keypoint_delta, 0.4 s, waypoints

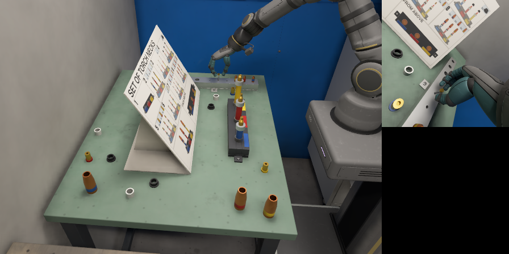R 109 564 999, 0 100 0, -100 0 9, 18, tips 13 24 105, 20 55 105, 5 55 106. Base. Camera 627, 0 64 77, 100 0 0

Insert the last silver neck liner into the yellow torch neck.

R500500500487500501512500499t500506500i500494500m500494500 B500500500
